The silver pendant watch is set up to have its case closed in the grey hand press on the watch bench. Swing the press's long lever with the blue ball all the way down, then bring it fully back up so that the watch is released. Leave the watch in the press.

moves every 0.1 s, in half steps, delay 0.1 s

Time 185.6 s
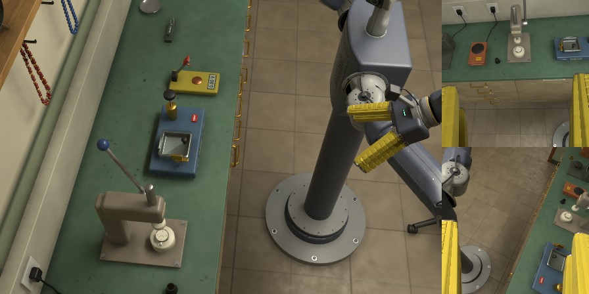C556 R529717543517561422403494475110e525752638 L573724402423563502503501600110e642765374

hold
L486502502
L464504505
L439508509500500497500
L421510511
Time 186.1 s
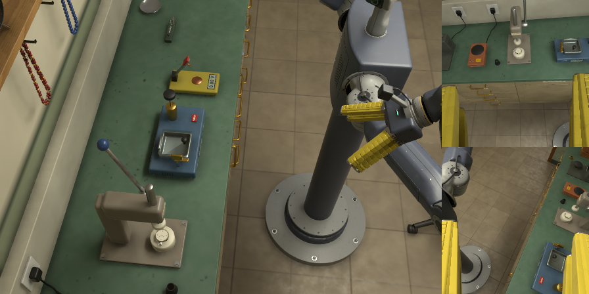C556 R529717543517561422403494475110e525752638 L568725403423563502503501600110e640765373

L407512513
L400514514501502499500e428488489
L393516515500502497500e430484493
L391514517e439480498
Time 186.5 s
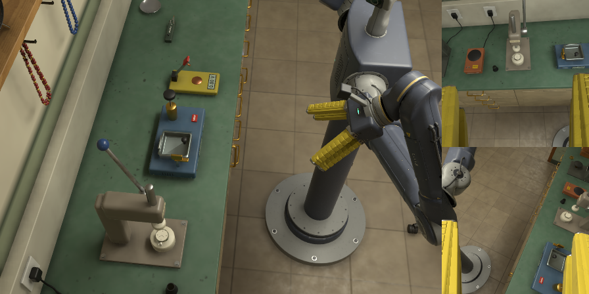C556 R529717543517561422403494475110e525752638 L548727406425566503504500600110e628761371

L394514517500500500500e446476503
L393514515500500500500e450472504
L392514514500502500500e451468509
L393512515500502500500e454464512
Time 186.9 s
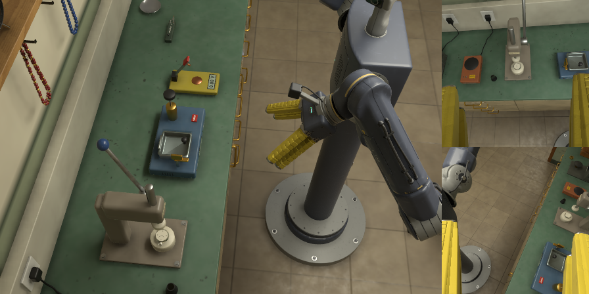C556 R529717543517561422403494475110e525752638 L524731409426567502504501600110e616755371

L394512517e452460516
L391514517501500499500e449458518
L393514515
L393512515
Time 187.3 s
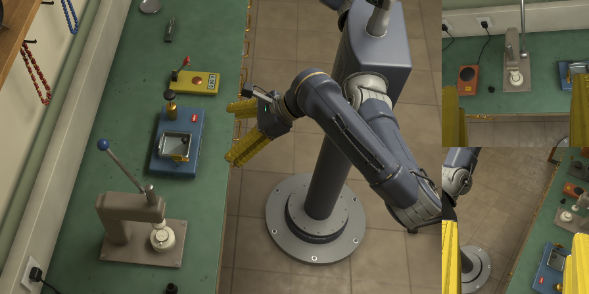C556 R529717543517561422403494475110e525752638 L501734412428569503504500600110e606745375

L393510515500502500500
L393512515
L393512515
L393512515500500500500e424472535
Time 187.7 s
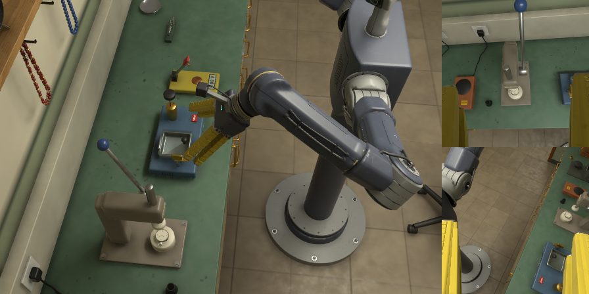C556 R529717543517561422403494475110e525752638 L478737415429571503505500600110e593734382

L393512515
L391512517500500500500
L401508516500500500500
L413508514
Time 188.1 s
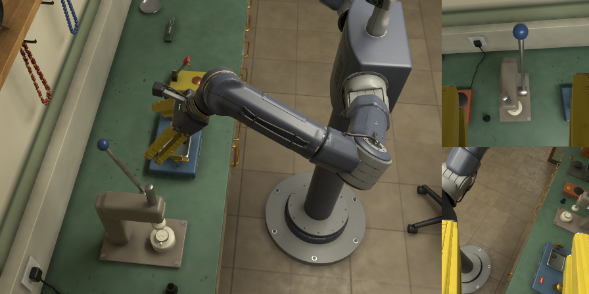C556 R529717543517561422403494475110e525752638 L455740418431572503505500600110e576728390

L430506509
L449504506499502501500
L470500505
L487498504
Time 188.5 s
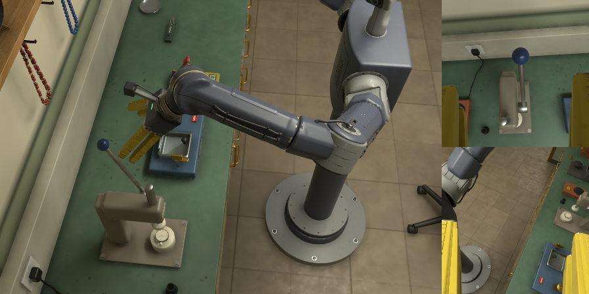C556 R529717543517561422403494475110e525752638 L442742420431572504506500600110e563725398

L497498500
hold
L500500500500500500460
L491508502500500500460
L478520506500500500460
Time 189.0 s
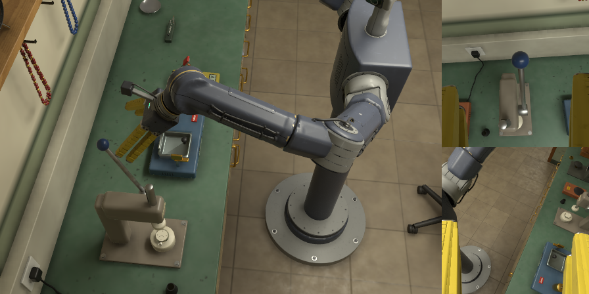C556 R529717543517561422403494475110e525752638 L441741420431572504506500600110e562725399

L463534509e468518507
L451542511500502500460
L446550511501502501460
L443552511501502501461
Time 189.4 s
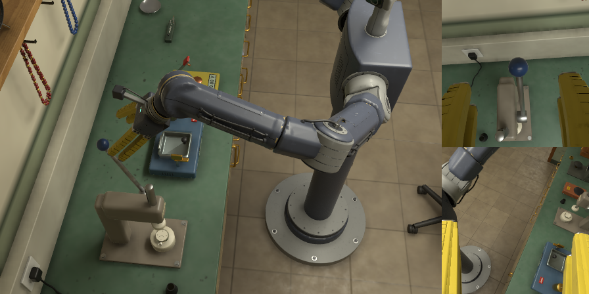C556 R529717543517561422403494475110e525752638 L434748421431572504506500600083e556728401

L450546507
L460540506
L473528503
L483518502
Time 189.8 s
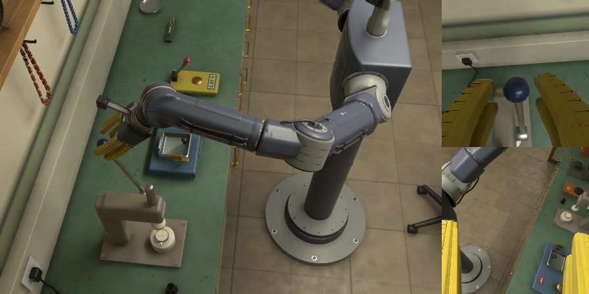C556 R529717543517561422403494475110e525752638 L423758423431572505507500600045e547732404

L492510500
L497504500
hold
L500500500500500500471
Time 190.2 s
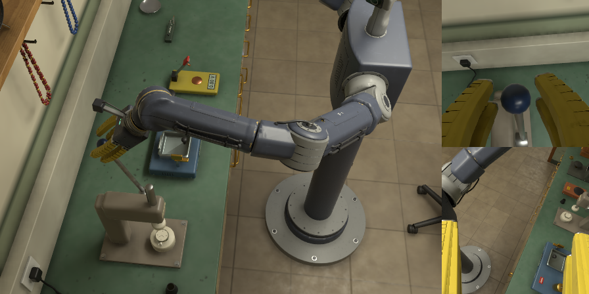C556 R529717543517561422403494475110e525752638 L421760423431572505507500600045e545733405

hold
L497500500
hold
hold
hold
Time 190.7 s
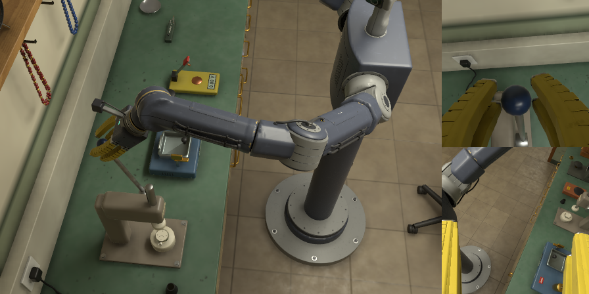C556 R529717543517561422403494475110e525752638 L420760423431572505507500600031e545733405

hold
L501500499
hold
hold
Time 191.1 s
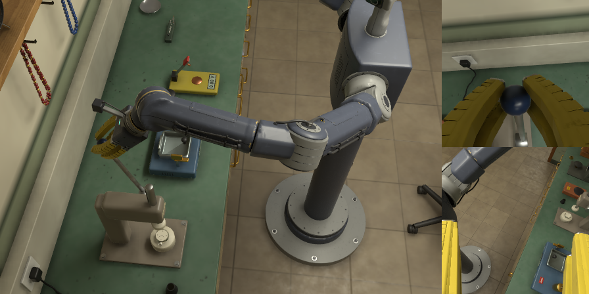C556 R529717543517561422403494475110e525752638 L420761423431572505507500600019e545733405

L501498499500500500497
L514494498
L530490495
L548488494
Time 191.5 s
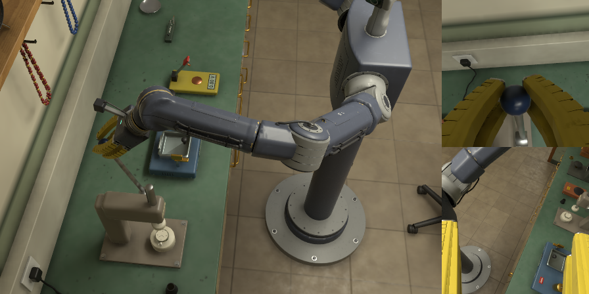C556 R529717543517561422403494475110e525752638 L422760423431572505507500600019e546733405

L560488492e552498462
L577490490e562502452
L590492487e572504449
L597500486e578512446
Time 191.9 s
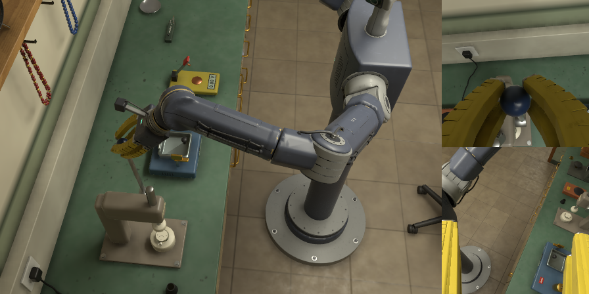C556 R529717543517561422403494475110e525752638 L436758422430571505507500600019e557733397

L600506486e578520446
L600514486e577530448
L600520486e574540447
L597528486e569552449
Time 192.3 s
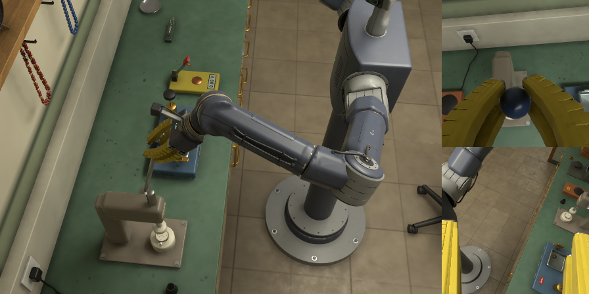C556 R529717543517561422403494475110e525752638 L457760419430571505507500600018e574737385

L593538487e564564451
L590548487e556576452
L587556486e548592454
L580564487e538608458
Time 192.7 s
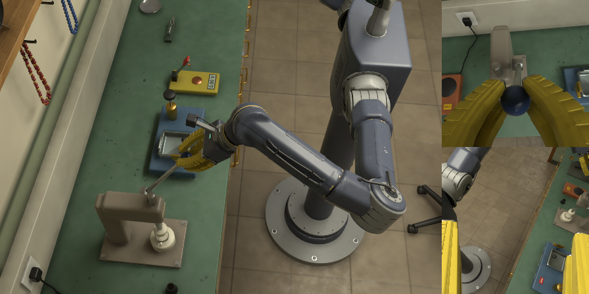C556 R529717543517561422403494475110e525752638 L476769417430571505507500600018e588751375

L574570487e522630464
L567576488e501656475
L560578492500500497507e484670488
L550576493e481654503
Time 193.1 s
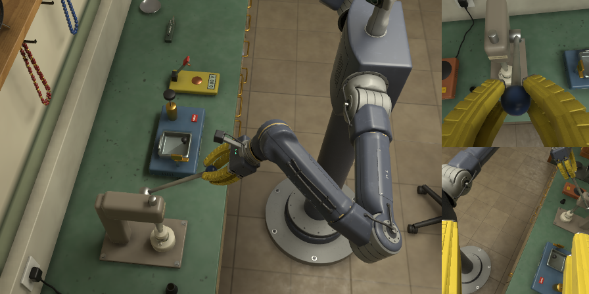C556 R529717543517561422403494475110e525752638 L491784416429571505507500600019e593780367

L543574494e492626509
L530560495
L523550496
L516534497
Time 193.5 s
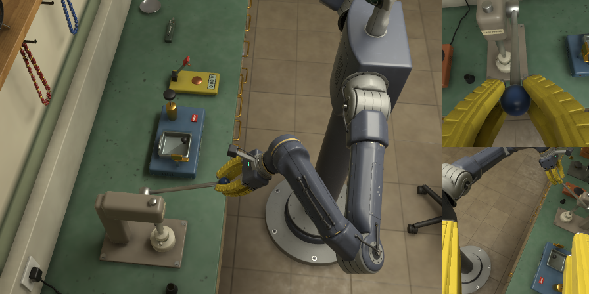C556 R529717543517561422403494475110e525752638 L499798415430571505507500600018e591809368

L510522496
L507516499
hold
hold
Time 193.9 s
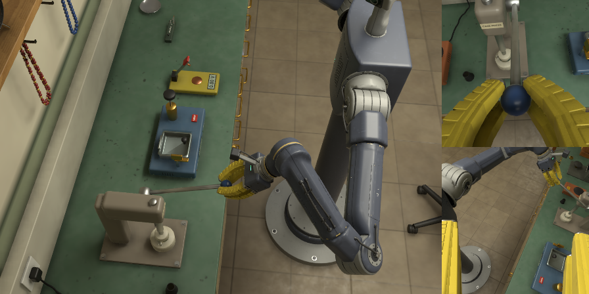C556 R529717543517561422403494475110e525752638 L500800415430571505507500600018e591815369

hold
L501498499
L494482500
L484458501
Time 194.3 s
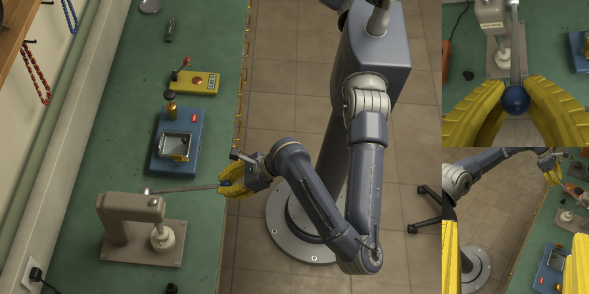C556 R529717543517561422403494475110e525752638 L500800415431572505507500600018e591814369

L474440501
L462426502
L450420504
L442418504
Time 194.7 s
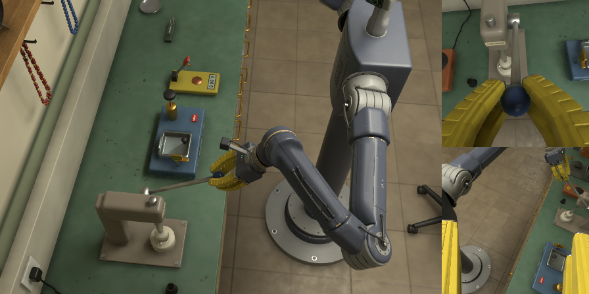C556 R529717543517561422403494475110e525752638 L493787416431573505507500600018e591794367

L437422505e503340524
L430428506e480374534
L424434509e465394539
L420438510e455408543
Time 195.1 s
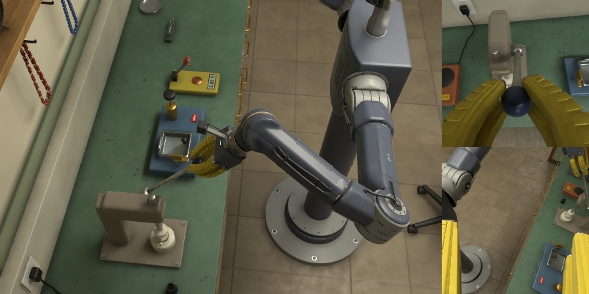C556 R529717543517561422403494475110e525752638 L479772417432573505507500600018e591758371

L414446509e448422547
L410454511e441434548
L407460510e435446550
L406470509e431456551
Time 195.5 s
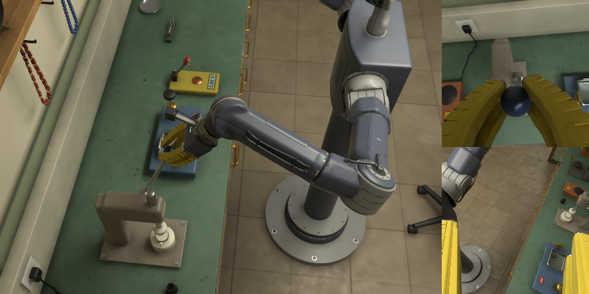C556 R529717543517561422403494475110e525752638 L461762419432573505507500600018e580740381

L405476510e426466553
L402484510e425476554
L402492510e422484554
L409498509e426494553
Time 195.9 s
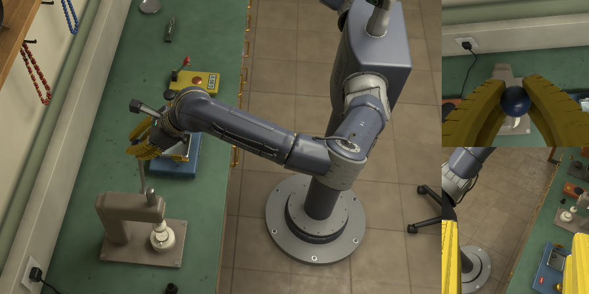C556 R529717543517561422403494475110e525752638 L443758421432573506508500600018e564733392

L417504510e432500547
L432508508e444504539
L446508506e456508532
L463506504
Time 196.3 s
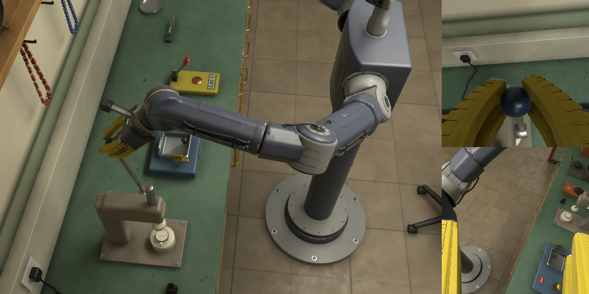C556 R529717543517561422403494475110e525752638 L424760423431572505507500600018e549732402

L476504503499500501526
L487500501
L494498500
L497498500
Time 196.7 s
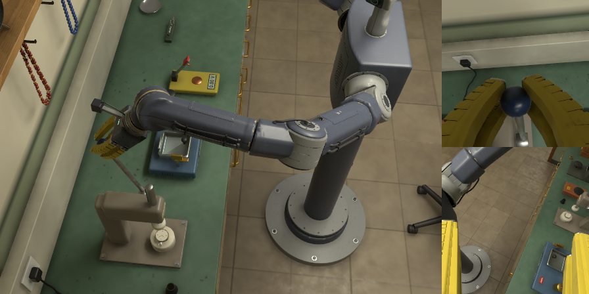C556 R529717543517561422403494475110e525752638 L420761423431572505507500600020e544733406

hold
hold
hold
hold
L513488499500500500540
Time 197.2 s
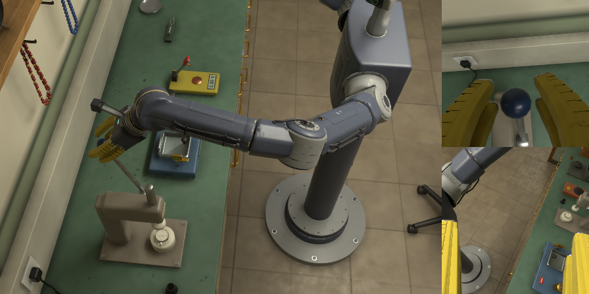C556 R529717543517561422403494475110e525752638 L420761423431572505507500600045e544733406

L527474497500500500540
L540458497501500501540
L548448494500500500540
L560438495501500499540
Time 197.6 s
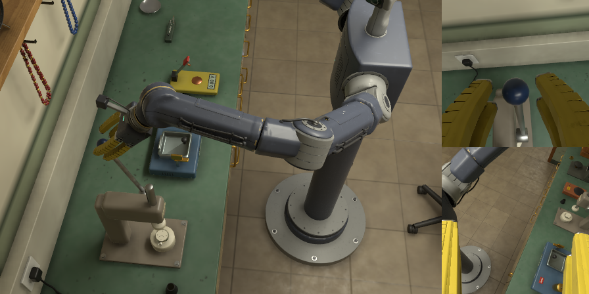C556 R529717543517561422403494475110e525752638 L425756423430572505507500600052e549731404

L565432495501500499540
L560436495500500500532e545478487
L550446496e536484489
L540460497
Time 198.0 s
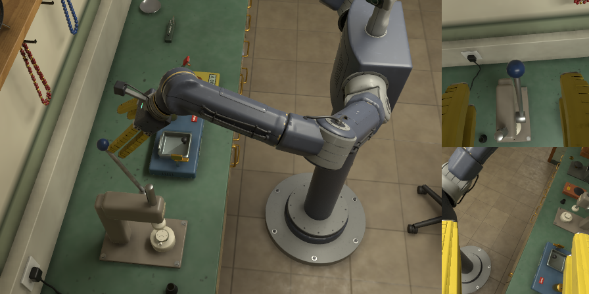C556 R529717543517561422403494475110e525752638 L437742422430571505507500600098e559725401

L530470497
L516484499
hold
hold
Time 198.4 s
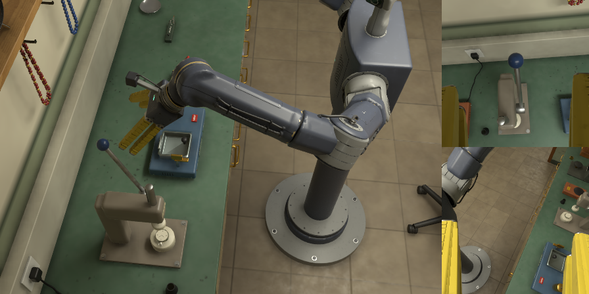C556 R529717543517561422403494475110e525752638 L444735422430571505507500600110e564723400

hold
hold
hold
hold
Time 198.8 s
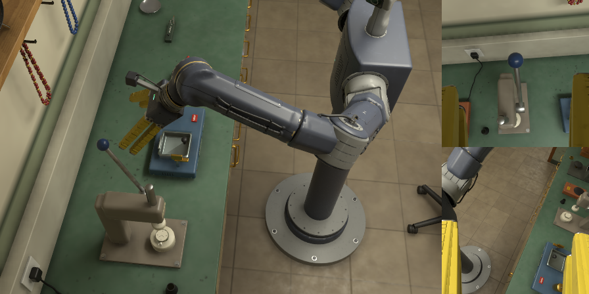C556 R529717543517561422403494475110e525752638 L444735422430572505507500600110e564723400

hold
hold
hold
hold
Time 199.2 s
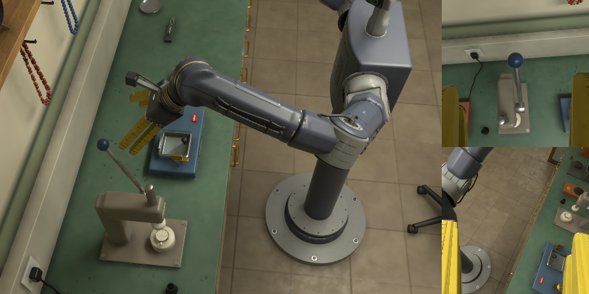C556 R529717543517561422403494475110e525752638 L444735422430572505507500600110e564723400

done
